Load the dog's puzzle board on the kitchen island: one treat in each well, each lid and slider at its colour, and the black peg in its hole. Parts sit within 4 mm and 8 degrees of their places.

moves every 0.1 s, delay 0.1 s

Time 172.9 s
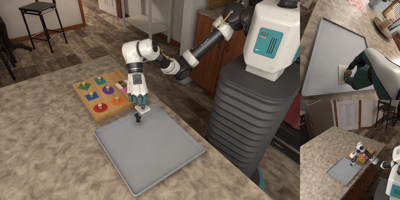C540 R488645418500600499517499401003t515533624i516557625m506545563r490543556l478542551e535637484

R475498553500501500500
R474498553
R474499553500501500500
R475499553500501500500
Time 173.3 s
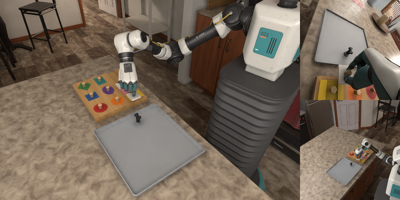C540 R479645437500600499516499401003t515533624i516557625m506545563r490543556l478542551e530627506

R475498553500501500500
R475499553500501500500
R474499553500501500500
R476502550500501500500
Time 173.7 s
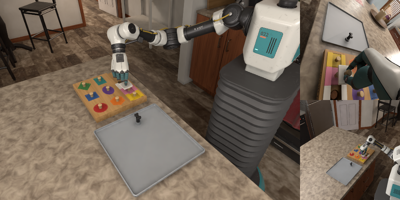C540 R468645457501600499515499401003t515533624i516557625m506545563r490543556l478542551e529616520

R478503546500501500500
R483505537
R488507528
R494508516
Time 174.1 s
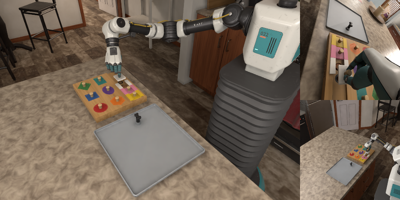C540 R459648476501600498514498401003t515533624i516557625m506545563r490543556l478542551e528612522

R498508507
R501505501
hold
hold
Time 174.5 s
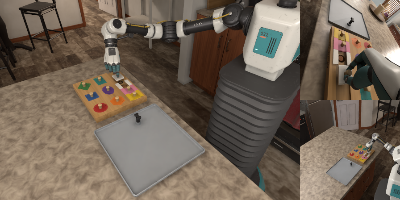C540 R458651477501600499514498401003t515533624i516557625m506545563r490543556l478542551e528612521

hold
R501501501500501500500
R501504501
R501506501
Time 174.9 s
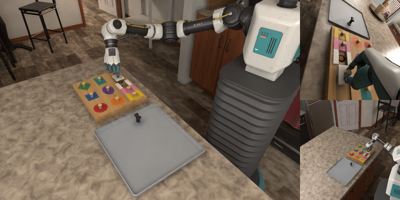C540 R458652478501600499513498401003t515533624i516557625m506545563r490543556l478542551e528613521

R502505500500500500500
R502504499
R502504499
R502503500
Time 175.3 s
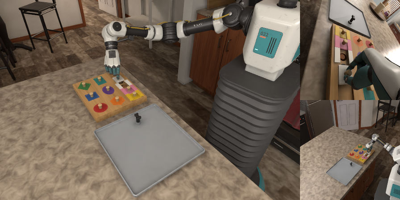C540 R458654478501600499513498401003t515533624i516557625m506545563r490543556l478542551e528614521

R502501500
hold
hold
hold
Rt501505499i501495499
